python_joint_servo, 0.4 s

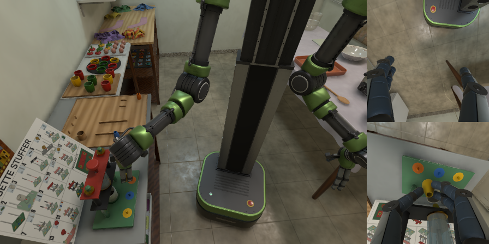R joints 22 13 78 -40 -104 -60, 482 -468 117, 11 -14 -98, 80 60 0, 14, tips 0 -16 145, 12 15 146, -12 14 146. L joints 47 -18 90 -28 -100 -45, 171 390 -12, 0 0 -100, -100 0 0, 126, tips 0 75 145, 12 -74 147, -12 -74 147. Torso joints 781. Base. Camera 817 -128 809, -68 -20 -70, -26 97 -2
right.servo_j([0.378, 0.232, 1.363, -0.694, -1.808, -1.053])
right.gripper.move(0.014)
right.move_thumb(0.000, -0.016, 0.145)
right.move_index(0.012, 0.015, 0.146)
right.move_middle(-0.012, 0.014, 0.146)
left.servo_j([0.817, -0.314, 1.566, -0.492, -1.751, -0.779])
left.gripper.move(0.126)
left.move_thumb(0.000, 0.075, 0.145)
left.move_index(0.012, -0.074, 0.147)
left.move_middle(-0.012, -0.074, 0.147)
torso.move(0.781)
base.move(0.000, 0.000, 0.000)

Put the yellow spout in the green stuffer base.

right.servo_j([0.253, 0.442, 1.005, -0.687, -1.654, -1.003])
right.gripper.move(0.000)
right.move_thumb(0.000, -0.009, 0.143)
right.move_index(0.012, 0.009, 0.144)
right.move_middle(-0.012, 0.008, 0.144)
left.servo_j([0.818, -0.315, 1.567, -0.493, -1.750, -0.780])
